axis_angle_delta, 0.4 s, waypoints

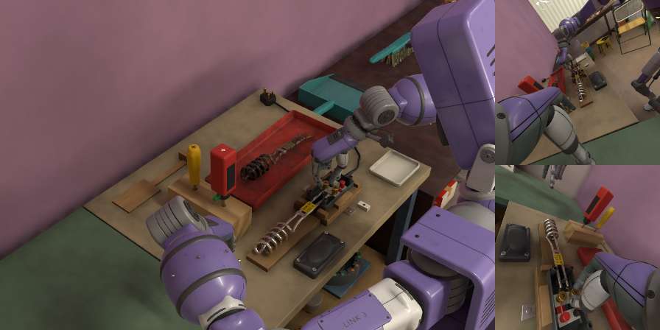R 483 -92 904, 0 0 -100, 63 78 0, 4, tips 14 33 124, 17 60 125, 6 45 63, -10 43 55. L 435 324 984, 1 0 -100, -23 97 0, 66, tips 15 8 124, 16 -102 125, 6 -43 74, -10 -40 66. Base. Camera -154 909 1926, 51 -57 -64, -74 -68 2

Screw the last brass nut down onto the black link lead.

right position: 0.0 0.0 0.0; rotation: 0.00 0.00 1.00 31.6; gripper: 0.9; thumb: -0.1 -0.3 0.0; index: 0.0 0.3 0.0; middle: 0.0 0.0 0.0; ring: 0.0 0.0 0.0
left position: 0.0 0.0 0.0; rotation: 0.98 0.21 0.01 0.1; gripper: 6.6; thumb: 0.0 0.0 0.0; index: 0.0 0.0 0.0; middle: 0.0 0.0 0.0; ring: 0.0 0.0 0.0
base: 0.0 0.0 0.0
